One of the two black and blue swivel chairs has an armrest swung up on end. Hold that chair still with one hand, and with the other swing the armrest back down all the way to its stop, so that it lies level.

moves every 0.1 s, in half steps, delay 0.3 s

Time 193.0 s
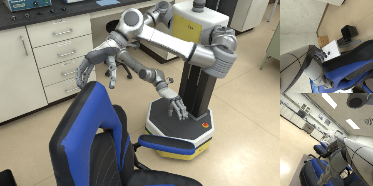C539 R557698450526582449538443427104t509490633i525612634m506612635r489613631e474661555 L474616399498563422597481483089t510500634i525394636m506395635r488396631e580608431

R497482516 L530462571
R499492507 L521474551
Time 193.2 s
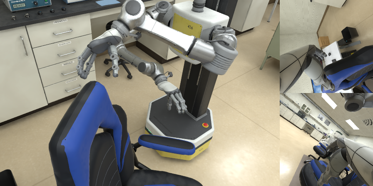C539 R556692455527582449538443427104t509490633i525612635m506612635r489613631e471659558 L475610408498563422597481482100t509505634i525389635m506389635r488390632e580605432

L511486527
hold
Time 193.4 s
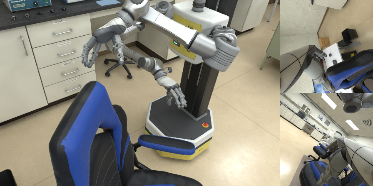C539 R555688458527582449538443427104t509490633i525612635m506612635r489613631e469657560 L479605416498563422597481482104t509510633i525391636m506388635r488387631e581602432

hold
hold
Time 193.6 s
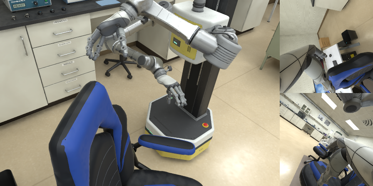C539 R555687458527582449538443427104t509490633i525612635m506612635r489613631e468656560 L481602422498563422597481483104t509510633i525392636m506388635r488387631e581600433

hold
hold
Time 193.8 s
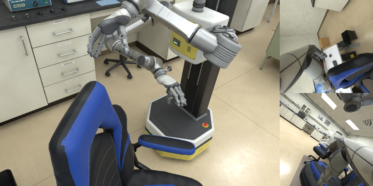C539 R555688458527582450538443427104t509490633i525612635m506612635r489613631e468656560 L482602423498563422597481483104t509510633i525392636m506388635r488387631e581599433

hold
hold
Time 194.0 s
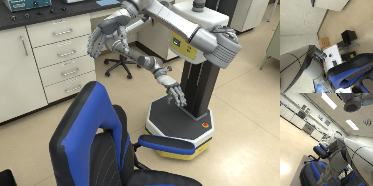C539 R555688458527582450538443427104t509490633i525612635m506612635r489613631e468656560 L482602423499563422597481483104t509510633i525392636m506388635r488387631e581599433

hold
hold
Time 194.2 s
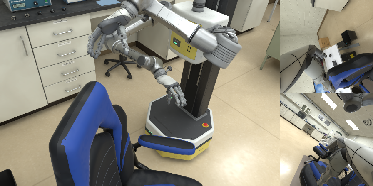C539 R555688458527582450538443427104t509490633i525612635m506612635r489613631e468656560 L482602423499563422597481483104t509510633i525392636m506388635r488387631e581599433

hold
hold
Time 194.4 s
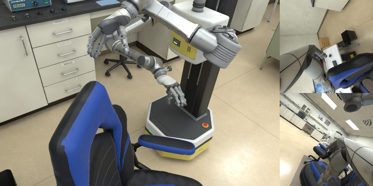C539 R555688458527582450538443427104t509490633i525612635m506612635r489613631e468656560 L482602423499563422597481483104t509510633i525392636m506388635r488387631e581599433

hold
hold
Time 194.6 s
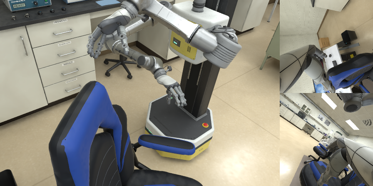C539 R555688458527582450538443427104t509490633i525612635m506612635r489613631e468656560 L482602423499563422597481483104t509510633i525392636m506388635r488387631e581599433

done
